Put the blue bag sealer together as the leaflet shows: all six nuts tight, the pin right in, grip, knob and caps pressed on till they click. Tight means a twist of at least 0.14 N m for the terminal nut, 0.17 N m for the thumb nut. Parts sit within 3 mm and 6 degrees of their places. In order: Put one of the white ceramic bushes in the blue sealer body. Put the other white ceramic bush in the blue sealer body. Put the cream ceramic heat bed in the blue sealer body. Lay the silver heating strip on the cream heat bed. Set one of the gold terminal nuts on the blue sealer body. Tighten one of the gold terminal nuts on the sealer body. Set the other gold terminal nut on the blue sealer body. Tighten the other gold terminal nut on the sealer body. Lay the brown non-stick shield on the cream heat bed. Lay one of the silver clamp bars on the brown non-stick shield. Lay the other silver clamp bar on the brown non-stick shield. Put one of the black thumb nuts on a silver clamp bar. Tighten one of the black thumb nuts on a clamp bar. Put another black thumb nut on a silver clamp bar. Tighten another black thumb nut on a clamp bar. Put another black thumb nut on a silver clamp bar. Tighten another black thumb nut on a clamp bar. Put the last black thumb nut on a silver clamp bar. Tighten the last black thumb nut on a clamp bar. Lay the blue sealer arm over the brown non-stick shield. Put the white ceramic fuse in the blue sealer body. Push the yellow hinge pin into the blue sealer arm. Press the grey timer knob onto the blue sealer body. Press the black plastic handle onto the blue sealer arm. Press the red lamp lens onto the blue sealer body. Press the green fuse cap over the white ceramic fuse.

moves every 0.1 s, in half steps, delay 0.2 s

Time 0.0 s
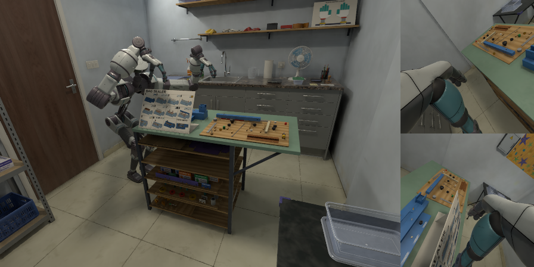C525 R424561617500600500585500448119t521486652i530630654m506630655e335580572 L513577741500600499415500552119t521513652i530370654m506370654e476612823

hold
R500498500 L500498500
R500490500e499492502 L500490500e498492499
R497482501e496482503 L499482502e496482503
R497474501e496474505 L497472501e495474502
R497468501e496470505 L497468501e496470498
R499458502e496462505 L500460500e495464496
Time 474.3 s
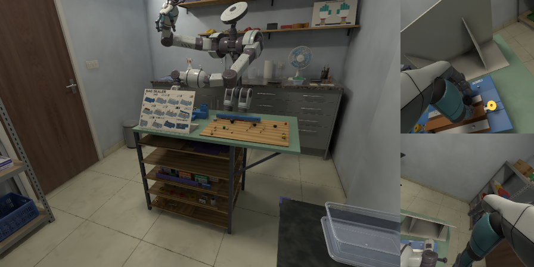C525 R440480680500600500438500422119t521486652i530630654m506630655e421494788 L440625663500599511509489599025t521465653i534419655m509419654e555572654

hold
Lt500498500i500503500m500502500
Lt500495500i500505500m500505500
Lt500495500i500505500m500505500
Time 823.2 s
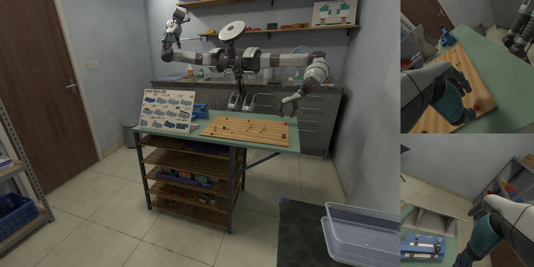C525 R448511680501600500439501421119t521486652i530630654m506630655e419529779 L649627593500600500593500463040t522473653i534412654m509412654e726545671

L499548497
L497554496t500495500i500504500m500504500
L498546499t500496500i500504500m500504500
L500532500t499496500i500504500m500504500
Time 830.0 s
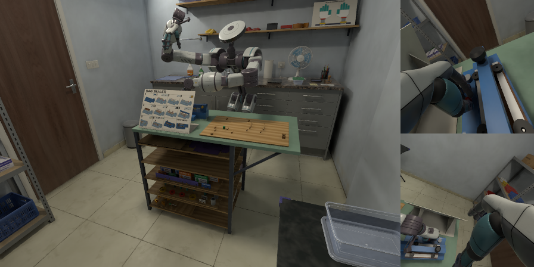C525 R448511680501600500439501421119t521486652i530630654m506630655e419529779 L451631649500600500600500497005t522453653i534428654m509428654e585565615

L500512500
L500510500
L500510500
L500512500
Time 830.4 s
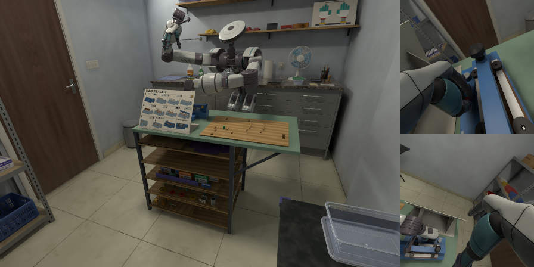C525 R448511680501600500439501421119t521486652i530630654m506630655e419529779 L451633649500600500600500497005t522453653i534428654m509429654e585566615

L499514502
L498502499
L500502500
hold
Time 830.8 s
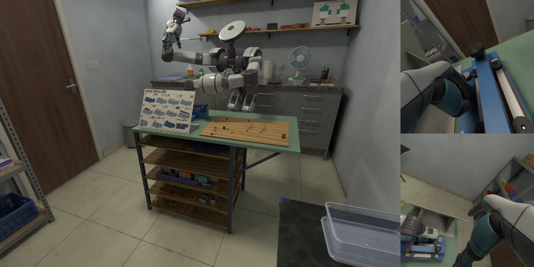C525 R448511680500600500439501421119t521486652i530630654m506630655e419529779 L451634649500600500600500497004t521453653i534428654m509428654e585567615

hold
hold
hold
L499500502
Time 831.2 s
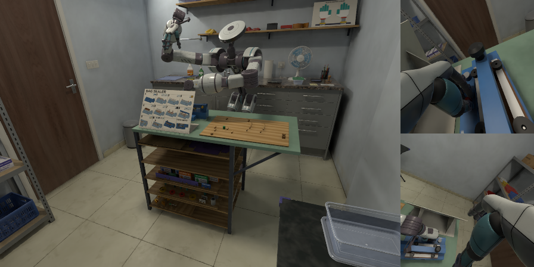C525 R448511680501600500439501421119t521486652i530630654m506630655e419529779 L451633649500600500600500497004t522453653i534428654m509429654e585567615

L499498502
L499494502
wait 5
L500500500
hold
hold
hold
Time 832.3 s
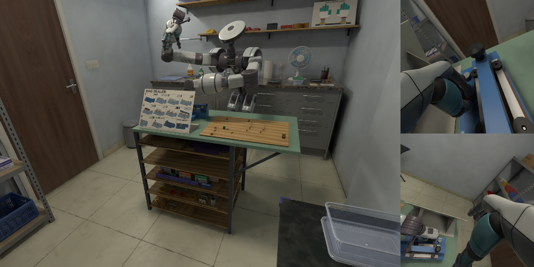C525 R448511680501600500439501421119t521486652i530630654m506630655e419529779 L450633649500600500600500497004t521453653i534429654m509429654e585566615

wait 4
Lt500492498i499503499m499504498
Lt500498500i500501500m500501500
Lt500501500i500499500m500499500
hold
Li500499500m500499500
Lt500501500i500499500m500499500
Lt500503500i500496500m500496500
Lt500509500i500492500m500492500
Lt500511500i500489500m500488500
Lt500511499i500489500m500490500
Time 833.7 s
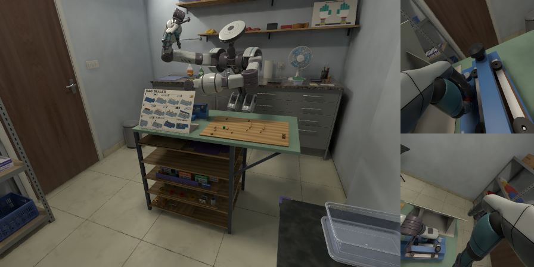C525 R448511680501600500439501421119t521486652i530630654m506630655e419529779 L450633649500600500600500497012t521457654i534425654m509425654e585566615

Li500494500m500495500
Li500499500
L500496500t500501500
L500476500
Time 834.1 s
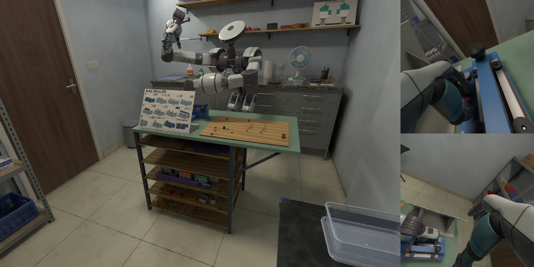C525 R448511680501600500439501421119t521486652i530630654m506630655e419529779 L450633649500600500600500497035t521469653i534413654m509414654e585566615

L505452498500498500500
L520428492500494500500
L544426484500490500500e544458484
L575448470500484500500e575466479
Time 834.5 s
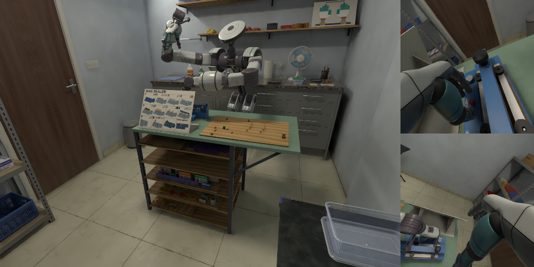C525 R448511680501600500439501421119t521486652i530630654m506630655e419529779 L451626649500600500600500498035t521470653i534414654m509414654e586564614

L603482457501476498500e600484478
L615506452501472498500e613500482
L614512449500472500500e617504488
L611512447500474500500e616502495
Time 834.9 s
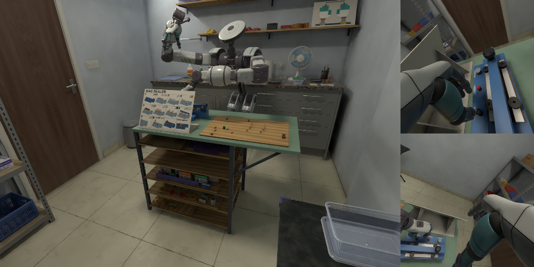C525 R448511680501600500439501421119t521486652i530630654m506630655e419529779 L469618642500600500599500513035t521470653i534414654m509414654e601558610

L611514446501474498500e611500501
L606514438501472498500e604500506
L603514430501472498500e604498511
L598516423501472498500e598500515
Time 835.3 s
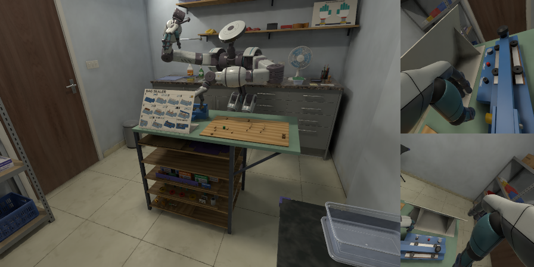C525 R448511680501600500439501421119t521486652i530630654m506630655e419529779 L495620628499600500594501535035t521470653i534414654m509414654e632559609

L592514418499472497500e590498517
L586514411499472497500e580498519
L582512406501472498500e573496520
L578514405500472500500e565498521
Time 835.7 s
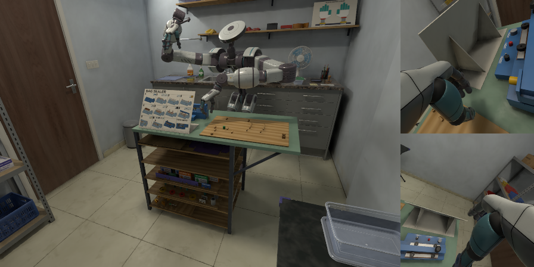C525 R448511680501600500439501421119t521486652i530630654m506630655e419529779 L513623613500600500586500551035t521470653i534415654m509414654e648559611

L574512405498474499500e557498519
L568512411498476499500e543498517
L559510424500478500500e533498514
L541506444500484500500
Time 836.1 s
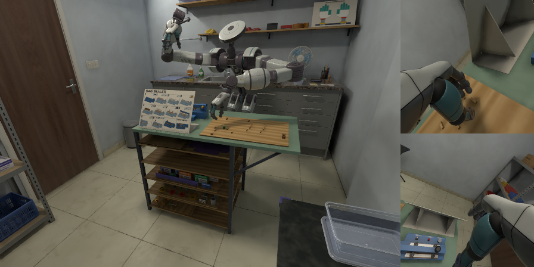C525 R448511680501600500439501421119t521486652i530630654m506630655e419529779 L529626593500600500574500567035t521470653i534414654m509414654e662558616

L526504466498490499500
L512502484
hold
hold
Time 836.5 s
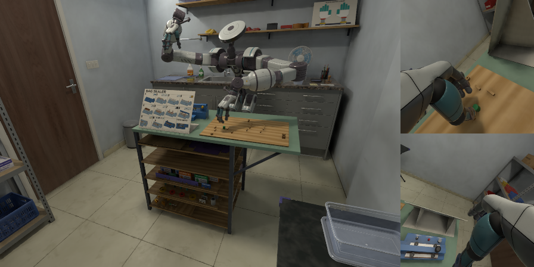C525 R448511680501600500439501421119t521486652i530630654m506630655e419529779 L537627582500600500566500575035t521470653i534414654m509414654e668558618

hold
hold
L499514502t500499500i500501500m500502500
L500530504t500496500i500504500m500505500
L499548506
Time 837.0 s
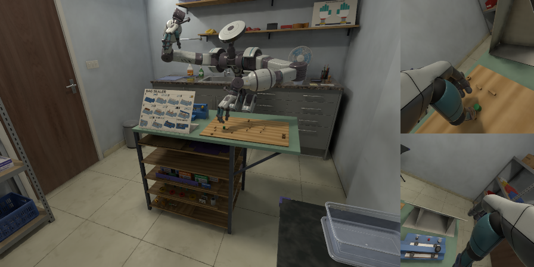C525 R448511680501600500439501421119t521486652i530630654m506630655e419529779 L537627582500600500566500575035t521470653i534415654m509414654e669558618

L499554506t500496500i500504500m500505500
L500546504t500497500i500504500m500505500
L501530503t500497500i500504500m500505500
L502514501t500497500i499504500m500505500e500498500
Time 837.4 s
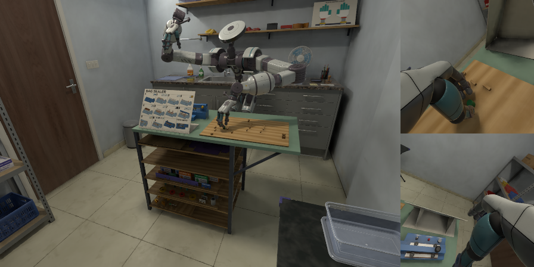C525 R448511680501600500439501421119t521486652i530630654m506630655e419529779 L537637583500600500566500575025t521465653i534419654m509420654e668561618

Lt500496500i499504500m500505500
Lt500496500i500504500m500505500
Lt500496500i500504500m500505500
Lt500496500i500504500m500505500
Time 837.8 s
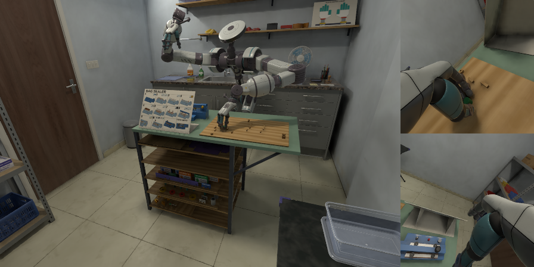C525 R448511680501600500439501421119t521486652i530630654m506630655e419528779 L537640583500600500566500575015t521461653i533424654m509427655e667562618

Lt500501500i500504500m500500499
Li500505500m500499499
Li500505500
Li500505500
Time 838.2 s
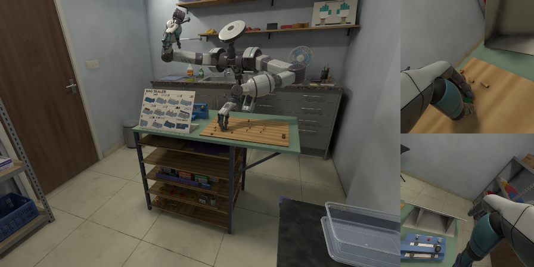C525 R448511680501600500439501421119t521486652i530630654m506630655e419529779 L537640583500600500566500575011t522461653i534429655m509429655e667562618

Lt500496500i500501500m500501500
Lt501492498i499501499m500503499
Lt501492498
Lt501492498i499503499
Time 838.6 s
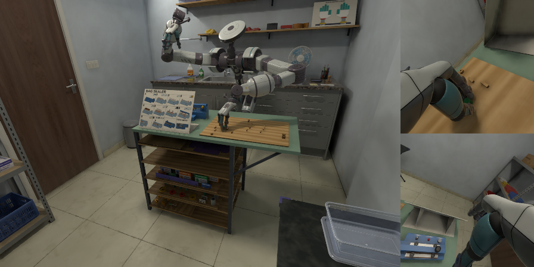C525 R448511680501600500439501421119t521486652i530630654m506630655e419529779 L537640583500600500566500575010t521461653i534432655m509428654e667562618

Lt500492498i499505498m499504498
hold
L500498500t500491498i499506498m500505498
L500482500t501491498
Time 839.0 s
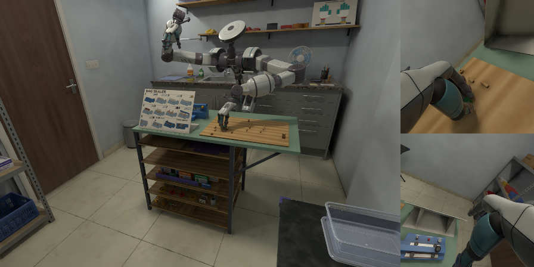C525 R448511680501600500439501421119t521486652i530630654m506630655e419529779 L537640583500600500566500575007t522458653i533432655m509429654e667562618

L497462501
L492438512502504501500
L481424529502510501500
L461434557500518500500t501490497m499505498e487476491
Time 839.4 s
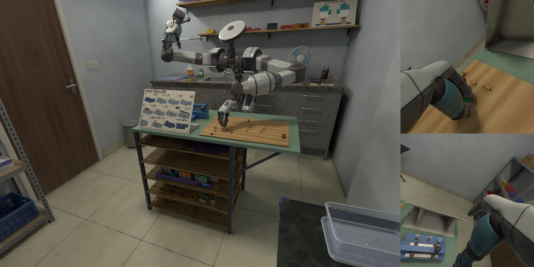C525 R448511680501600500439501421119t521486652i530630654m506630655e419529779 L537635584500600500567500575007t521458653i534432655m509429654e668561618

L444456582500526500500t501489497m499506498e465484485
L436474593501530498500t501490497m499505498e460492482
L434480594501530498500t501489497i499506498m500506498e453500482
L428480592500532500500t501488496e441498480
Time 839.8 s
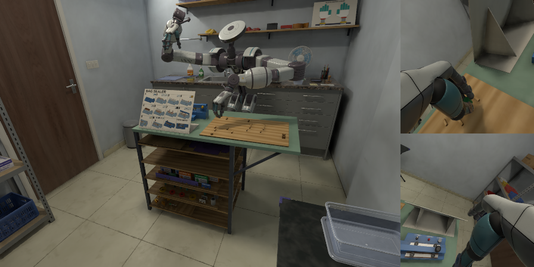C525 R448511680501600500439501421119t521486652i530630654m506630655e419529779 L527622600500600500579500561007t521458653i534432655m509429654e663557616

L424480587502532501500t501491498i499505498m500505498e435496479
L419480583502532501500e426496479
L413482578502532501500e414498480
L407482570502532501500t501490497e409496482
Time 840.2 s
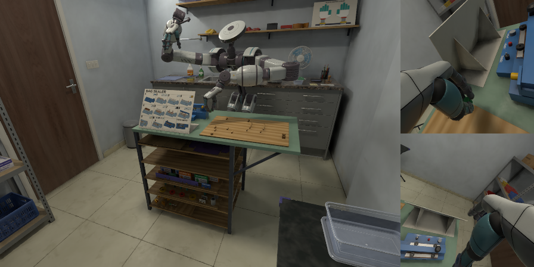C525 R448511680501600500439501421119t521486652i530630654m506630655e419529779 L513618617500600500590500544007t522458653i534433654m509429654e653556613

L402480563502532501500t501491497e398494486
L398480557500530500500e399494488
L398482554500530500500t501490497e392494494
L397486550502530501500t501488497i498505498m499506497e391496500
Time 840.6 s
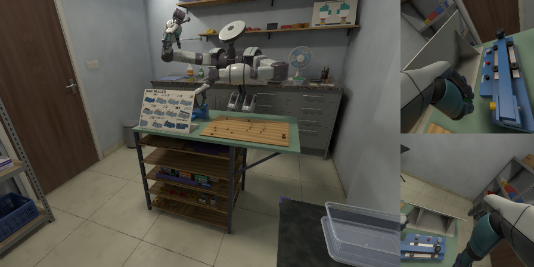C525 R448511680501600500439501421119t521486652i530630654m506630655e419529779 L493614631500600500598500522007t522458653i534433654m509429654e633555609

L401496547501530503500t501490497e397502505
L430528534499522502500t501488497
L464560518499510502500t501487496i499507497
L488562505501504503500
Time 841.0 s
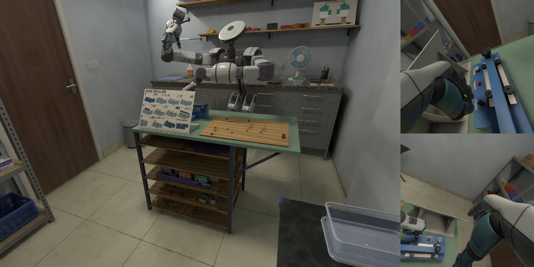C525 R448511680501600500439501421119t521486652i530630654m506630655e419529779 L472612642500600500600500500006t522458653i533432654m509430654e610554609

L500542500
L503520499i499506498
L502508501t501492498i499504499m500504499
hold
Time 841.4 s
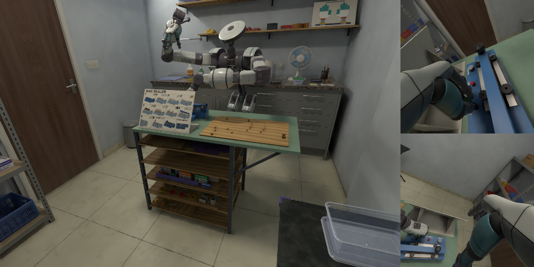C525 R448511679501600500439501421119t521486652i530630654m506630655e419529779 L469623643500600500600500497006t522458653i534433654m509430654e604561610

hold
Lm500505498
L500502500
L498504499
L497506501
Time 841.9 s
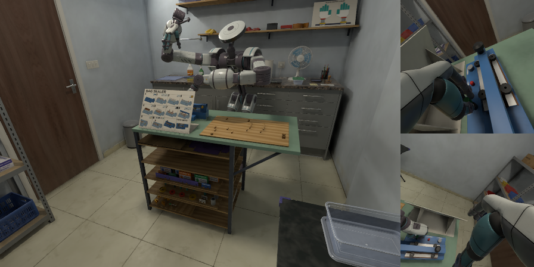C525 R448511680501600500439501421119t521486652i530630654m506630655e419529779 L469623643499600500600501497007t522458653i534432654m509429655e605562610

L499510502
L500512500
L501512498
L500510500
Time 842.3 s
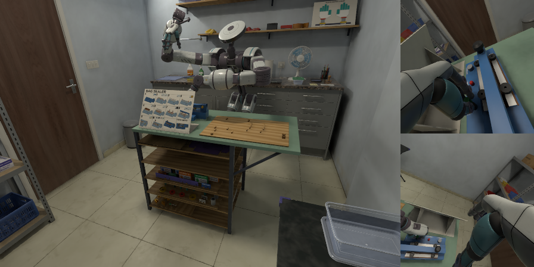C525 R448511680501600500439501421119t521486652i530630654m506630655e419529779 L469625644499600500600501497007t522458653i534433654m509429655e604562610

L502510501e500498500
L500510500
L500510500
L499512502
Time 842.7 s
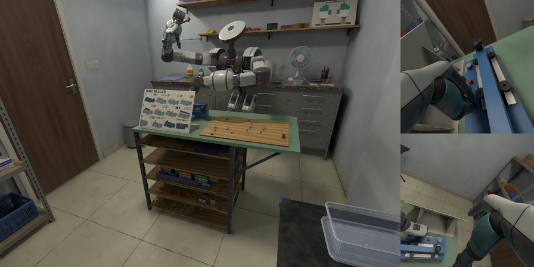C525 R448511680501600500439501421119t521486652i530630654m506630655e419529779 L469627643500600500600500497007t522458653i534433654m509429655e604563610

L500512500
L500512500t500491498
L502514501t500490497i499505498
L502514501t500488497m500505498
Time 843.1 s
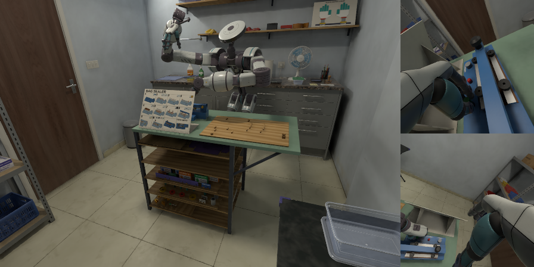C525 R448511680501600500439501421119t521486652i530630654m506630655e419529779 L469629643499600500600501497006t522458653i534433654m509430654e604564610

Lt501487496i499506498m500506497
L500500500
Li498505498
hold
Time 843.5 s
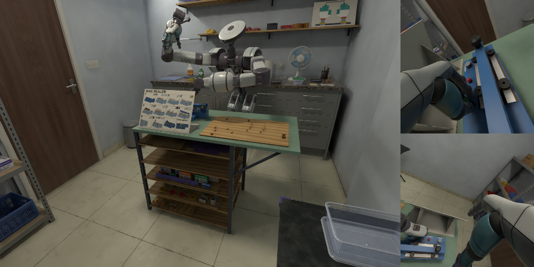C525 R448511680501600500439501421119t521486652i530630654m506630655e419529779 L469629643499600500600501497006t521458653i534434654m509430654e604564610

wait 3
L501498503
L501496503
hold
hold
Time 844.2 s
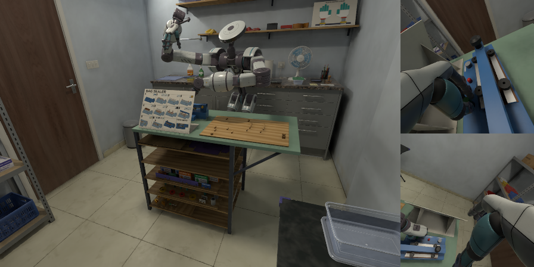C525 R448511680501600500439501421119t521486652i530630654m506630655e419529779 L469629643499600500600501497006t521458653i533433654m509429654e604564610

hold
L499496502
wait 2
Lt500494498i500503499m499503498
Lt500501500i500501500m500501500
Li500499500m500499500
hold
Lt500500499i500499500m500499500
Lt500501500i500498500m500499500
Lt500504500i500494500m500494500
Lt500507500i500489500m500491499
Lt500505500m500492500
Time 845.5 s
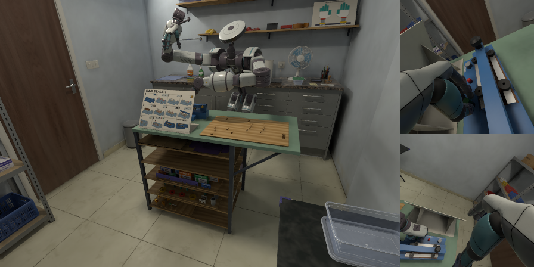C525 R448511680501600500439501421119t521486652i530630654m506630655e419529779 L469629643499600500600501497011t521461653i534431654m509427654e604564610

Lt500502500m500497500
L501492498t500498500
L501476498
L503454504
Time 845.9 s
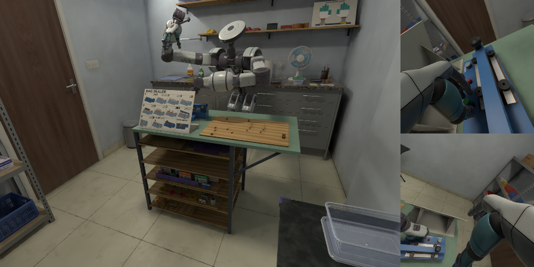C525 R448511680501600500439501421119t521486652i530630654m506630655e419529779 L469629644499600500600501497026t521466653i534421654m509419654e604564610

L508432511
L517416520e512454495
L529410532e516448495
L537414538e522452495
